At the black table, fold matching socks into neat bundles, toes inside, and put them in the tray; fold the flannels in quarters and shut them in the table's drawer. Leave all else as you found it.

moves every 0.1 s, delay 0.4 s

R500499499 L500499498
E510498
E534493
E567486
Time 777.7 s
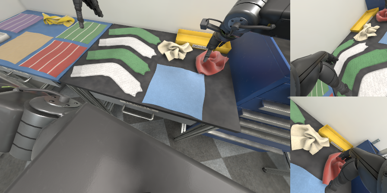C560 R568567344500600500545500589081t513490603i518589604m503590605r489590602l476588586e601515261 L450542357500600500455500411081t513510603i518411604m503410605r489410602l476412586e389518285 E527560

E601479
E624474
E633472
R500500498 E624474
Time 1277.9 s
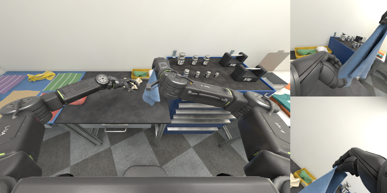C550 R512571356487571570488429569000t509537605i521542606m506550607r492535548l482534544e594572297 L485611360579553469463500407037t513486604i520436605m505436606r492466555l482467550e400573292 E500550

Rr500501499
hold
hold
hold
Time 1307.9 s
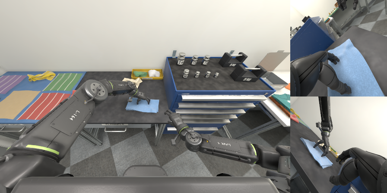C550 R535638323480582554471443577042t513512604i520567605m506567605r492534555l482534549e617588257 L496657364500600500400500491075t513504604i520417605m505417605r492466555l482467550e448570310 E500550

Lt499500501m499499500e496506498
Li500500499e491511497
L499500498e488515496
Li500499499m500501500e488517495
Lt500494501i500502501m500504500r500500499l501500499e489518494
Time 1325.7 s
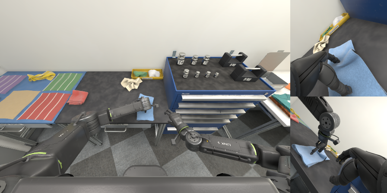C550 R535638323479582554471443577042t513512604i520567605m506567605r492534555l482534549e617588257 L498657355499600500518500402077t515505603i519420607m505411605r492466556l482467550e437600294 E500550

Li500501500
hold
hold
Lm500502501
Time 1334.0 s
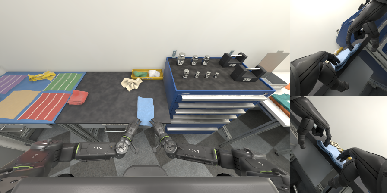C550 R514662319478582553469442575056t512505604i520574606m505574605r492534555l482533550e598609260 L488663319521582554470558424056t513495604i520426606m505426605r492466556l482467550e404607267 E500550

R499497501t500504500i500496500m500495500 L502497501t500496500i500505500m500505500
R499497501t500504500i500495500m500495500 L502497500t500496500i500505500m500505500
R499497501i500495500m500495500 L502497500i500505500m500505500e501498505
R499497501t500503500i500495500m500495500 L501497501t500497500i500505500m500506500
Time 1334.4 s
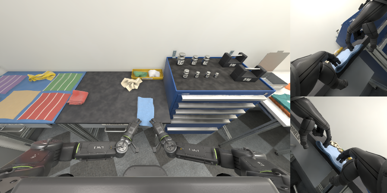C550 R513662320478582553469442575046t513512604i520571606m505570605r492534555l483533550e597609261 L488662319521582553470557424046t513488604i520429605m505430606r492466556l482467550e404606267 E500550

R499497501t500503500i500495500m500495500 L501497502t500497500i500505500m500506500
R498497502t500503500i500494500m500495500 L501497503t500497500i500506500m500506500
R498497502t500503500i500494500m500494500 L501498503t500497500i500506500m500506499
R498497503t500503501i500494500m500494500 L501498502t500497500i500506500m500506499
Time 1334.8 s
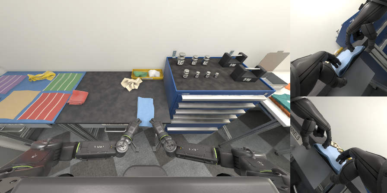C550 R513661320478582553469443576037t513516604i520565606m505565605r492534555l483533550e597609261 L489661320521582553470557424036t513484604i520435606m505435606r492466556l482467550e405606268 E500550

Rt500503500i500493499m500494499 L501498502t500496500i500506499m500506499
R499498503t500504500i500493500m500494500 L501497502i500506500m500505500
R499498503t500505500i500494500m500494500 L501497503t500496500i500506500m500505500
R499497503t500505500i499494500m500495500 L501497503t500496500i500505500m500505500
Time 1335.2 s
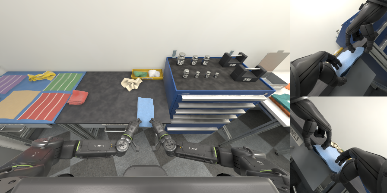C550 R512660321478582553469443576027t513519604i520559606m505559606r492534555l483533550e597609262 L489660321521582553470557424027t513481604i520442606m505441605r492466556l482467550e405606269 E500550

R499497502t500504500i499493500m500494500 L501498503t500496500i500506500m500505500
R499498502t500505500i500493500m500494500 L501498502t499496500i500506500m500505500
Rt500505500i500493500m500494500 Lt499496500i500506500m500506500
Rt500505500i500492499m500493499 Lt500495500i499507500m500506500
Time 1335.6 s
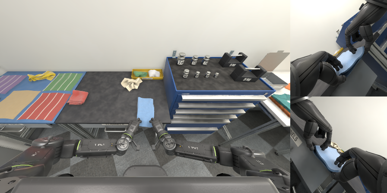C550 R512659322478582553469442576016t513524605i520552606m506553606r492534555l483533550e597609262 L489659322521582553470557424017t513477604i520448606m505447605r492466556l482467550e405605270 E500550

Rt500506500i499491498m500493499 Lt500495500i499507499m500506499
Rt499506500m499492499 Lt500494500i499508498m500507499
Rt499508499i499494498m499496499 Lt500493500i500507498m500508499
Rt499509499i499497499m499497498 Lt500493499
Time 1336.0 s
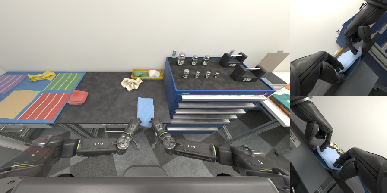C550 R512658323478582553469442575006t513528605i521546607m506548606r492534555l483533550e597609263 L490659323521582553470557424008t513473605i521453606m505451606r492466556l482467550e405605270 E500550

Rt500511497i498494498m499492497l500500499 Lt500492499i499502499m499502498
Rt501517494i497492497m499489495r500500498l500500498 Lt500493498i498504499m499507497
Rt502521492i496489496m499486494 Lt501487496i497507498m499510496r500500498l500500499
Rr500500497l501500498 Lt502482493i497510496m499513494l500500498
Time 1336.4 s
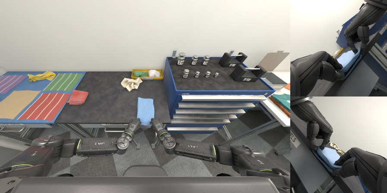C550 R512658323478582553469442575002t513530606i521542606m505547607r492534555l483533550e597609263 L490658323521582554470557424002t513470606i521457606m506454607r492466556l482467550e405605270 E500550

Rl501500498 Lt502480493i496510496r500500497
Rr500500498 Lt502480492m497512494l501500498
Rr500500498l500500498 Lt501479492i496509496m496512494r500500498l501500498
R500501499r500500498l500500498 L500502499i497510496r500500498
R500501497r500500498 L499502497r500500498l500500498
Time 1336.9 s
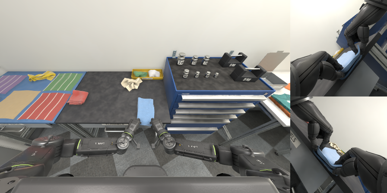C550 R512658323478582553469442575000t513531606i521542605m506546607r492533553l483533548e597609263 L490658323521582554470557424000t513469606i522459605m508455607r492466554l482467549e405605270 E500550

R500501495i496490496r500500498l500500498 L499502495r500500498l500500498
R500501492r500501498l500501498 L499502492r500500498
R501501491 L499502491r500500498l500500498
R501501491 L499501491r500499498
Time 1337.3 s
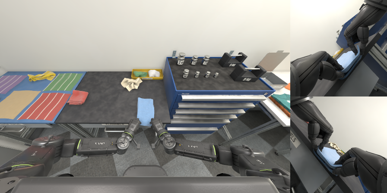C550 R511658323478582553469442575000t513531606i521542605m506546607r492533550l483533545e597609263 L490658323521582554470558424000t512468605i521459605m501458606r492466551l483467546e405605270 E500550

R501501491r499501499l500501499 L500500492l500499499
R500500492 L500499493l500499499
L500499494r499499499
Rr500501499l500501500 Ll500499499
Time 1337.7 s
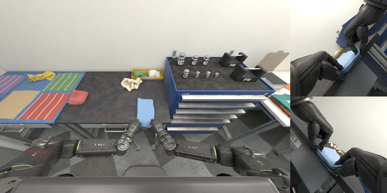C550 R512658320478582553469442576000t512531606i520542605m506545607r492534548l482534543e597609261 L490659320521582553470557424000t512468605i522459605m502460605r492466549l482467544e405606269 E500550

R500500498
Rr500501499 Lr500499499
hold
Rr500501500
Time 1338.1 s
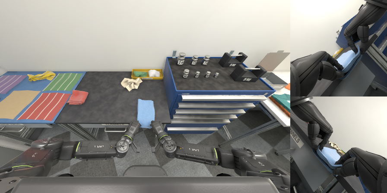C550 R512658319478582553469443576000t512531606i520542605m506544607r491535547l482535543e598609260 L490658318521582553470557424000t512468605i522459605m502460605r491465548l482466543e404606268 E500550

Lt502481493i496508497
Rt501512495i500497498m499497496r500500501l500500501 L500500498t502489496i498501499m503501498r500500501l500500501
R501499498t500496498i501512501m500510498r500498505l500499502 Lt501505499i500489501m503489500r500501503l501501505
R501499496t500486499i501521501m500518499r500499505l501498506 L499500497t501516499i499479500m502478500r500503506l500501504
R501500495t500483499i500522499m500520500r500499504l500498504e502498502 L499500496t500520500i498478499m502478500r500502507l501502506
R501500495t500486500i499515499m500513500 L499500495t499515500m501484500
R501500496t500494500i499506499m500505500r500500502l500500501 L499500495t500506500i499494500m501494500
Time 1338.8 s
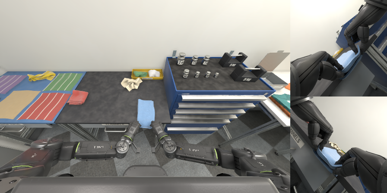C550 R512658318478582553469443576002t512530605i521543606m506546605r492535548l481535544e598609260 L490658318521582553470557424000t513467605i521456606m504457605r492464548l482465544e404606268 E500550

R501500496501500500500l501500501 L499500496501500500500t500501500i500499500m500499500l500500501
R501500496502500501500r500500502 L498500496502500499500
R501500496503500501500l500500501 L498500496503500499500
R502500497503500501500l500500501 L498500497503500499500
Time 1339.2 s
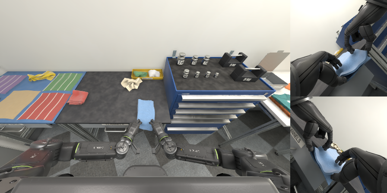C550 R512658317478582553468443576037t512515604i520564605m506564605r492534552l481533548e598609260 L489658317521582553470557424037t513485605i520436605m505436605r492467555l482467550e404606267 E500550

R502501498505500502500r500499501 L499501498505500498500
R501502499506500503500 L499502499506500498500
R501503501508500503500l500500501 L499503500508500497500
R501503502509500503500 L499504502508500497500
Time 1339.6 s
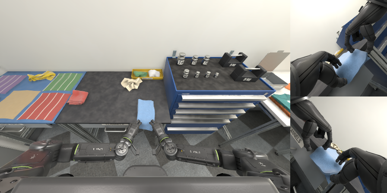C550 R512658316477580555469440574038t512514605i520564605m506565606r492534554l482533549e598609259 L489659316521581555470559425037t513485605i520436605m505436605r492466555l482467550e404606266 E500550

R501504504509500503500 L500504504509500496500
R500505505509500503500 L500505505509500496500
R500505505508500503500 L500505505508500497500
R499505504506500503500 L500505504507500498500
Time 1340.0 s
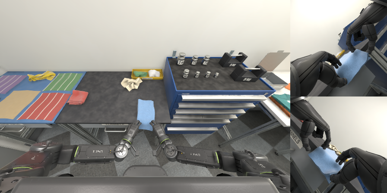C550 R513659317475576560471435570038t512514605i520564605m506565606r492533555l482533550e598610258 L489659316523576560472565429037t513485605i520436605m505436605r492466555l482467550e404608265 E500550

R499505503504500502500 L500505503e506502504
R500505502 L500504502502500499500
L500503501
hold
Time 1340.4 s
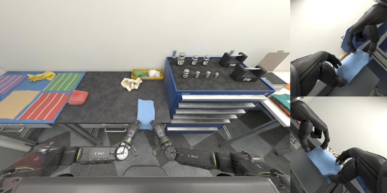C550 R513661319472568568473427563038t512514605i520564605m506565606r492533555l482533550e595612258 L489661318526569568475573436037t513485605i520436605m505436605r492466555l482467550e407610264 E500550

Rm499499500
hold
hold
hold
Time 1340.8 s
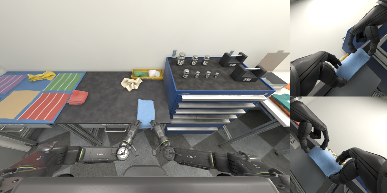C550 R513662319472567569474426562038t512514605i520564605m506565605r492533555l482533550e594612258 L489662319527567569475574438037t513485605i520436605m505436605r492466555l482467550e408610265 E500550

hold
Rm500499499 L500500500m500501500
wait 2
R501497499497500499500t500495500i500505500m500505500 L499497499497500501500t500505500i500495500m500495500
R501494498493500497500t500490500i500510500m500511500 L499494498493500503500t500510500i500490500m500488500
R501491498488500495500m500512500 L499492498488500505500m500487500
R501491498485500494500m500507500 L499491498485500506500m500493500
R501492499484500493500m500501500 L499493499484500506500m500499500
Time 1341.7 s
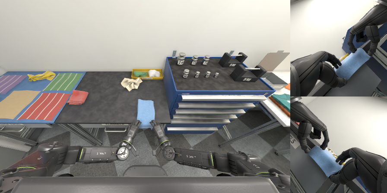C550 R513662319472567568474426562039t512514605i520565605m505565605r492533555l482533550e595612258 L489662319527568569475574437039t513486605i520435605m505435605r492466555l482467550e408610265 E500550

R501494499484500493500 L498495499483500507500m500502500
R501497500485500494500 L499497500485500506500
R501498501487499495500 L499498501487500505500
R501501501489499496500 L499500500489500504500
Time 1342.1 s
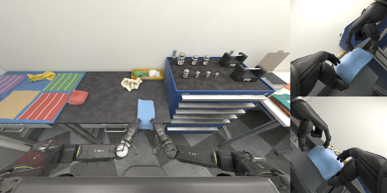C550 R513660319477578558470438572058t512505605i520574605m505576605r492533555l482533550e598610259 L488660319522578558471562427058t513495605i520426605m505424605r492466555l482467550e404607266 E500550

R500502500492499497500 L499502500492500503500
R500505500495500498500 L500504500
R500505500 L500505500
R500504501 L500504501
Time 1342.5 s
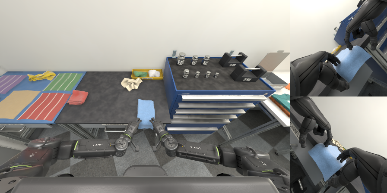C550 R514660319482588543466453581058t512504605i520574605m505575605r492533555l482533550e599607262 L488660318517588544468547418057t513496605i520426605m505425605r492466555l482467550e403604269 E500550

R500502502 L500502502
R500501505 L500501505i500501500
R500500507m500499501 L500501508
R500500509i500499500 L500501509m500501500e502497508
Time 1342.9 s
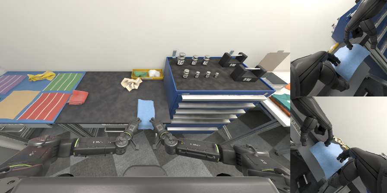C550 R514661319483590541465456583058t512504605i520575605m505575605r492533555l482533550e599607263 L488661319516590541467544417058t513496605i520425605m505425605r492466555l482467550e403604270 E500550

R500500509 L500501509
R500501508 L500501508
R500501507 L500501507
R500500505e499498506 L500500505
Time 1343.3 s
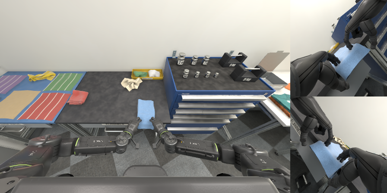C550 R514661321483590541465456583058t512504605i520575605m505575605r492533555l482533550e598607264 L488661321516590541467544417058t513496605i520425605m506425605r492466555l482467550e404604271 E500550

R500499503e499497505 L500499503
R500496501e501497504 L500496501m499501501
R500493498m500499500e502497502 L500493499
R500492494502500501500 L500492495502500499500
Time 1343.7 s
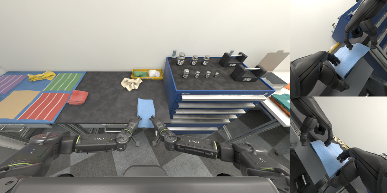C550 R514661324483590541465456583058t512504605i520574605m505574605r492533555l482533550e598607265 L488661323516590542467544417057t513496605i520426605m506426605r492466555l482467550e404603272 E500550

R500493491506500502500 L500493491505500498500
R500497488510500504500m500501500 L500498488510500496500
R500501488514500506500m500501500 L500502488514500495500m501499499
R500506490517500507500 L500506490517500493500
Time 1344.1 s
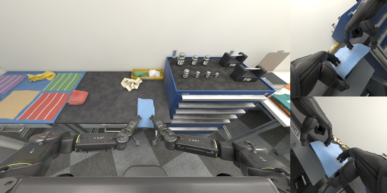C550 R514659323483590541465456583057t512504605i520574605m505574606r492533555l482533550e598606266 L488660323516590541467544417057t513496605i520426605m505426606r492466555l482467550e404602272 E500550

R499509493519500508500 L500508493519500493500
R499511495520500508500 L500510496520500492500
R499511497520500508500 L501511498520500492500
R499511499519500508500 L501511499520500492500
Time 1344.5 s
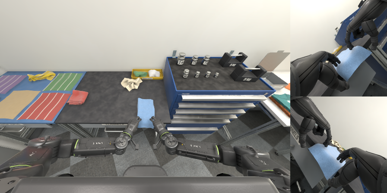C550 R514659321478582553468443576057t512504605i520574605m505574606r492533555l482533550e599608260 L488659320520582553470557423057t513496605i520426605m505426605r492466555l482467550e404605268 E500550

R498511500518500507500 L502511500518500493500
R499510501516500507500 L501510500516500494500
R499509501514500505500 L501509501513501495500
R499506500510500504500 L501507500510501496500
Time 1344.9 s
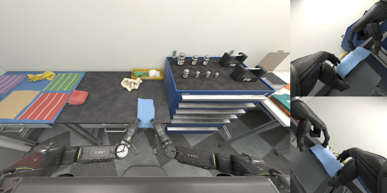C550 R514662321471564571475424559057t512504605i520574605m505574606r492533555l482533550e594613256 L488663320527564571477576440057t513496605i520426605m506426605r492466555l482467550e408611263 E500550

R499504500506500502500 L501505500e510507494
R499502499 L500503499503500499500
hold
Rm500499500
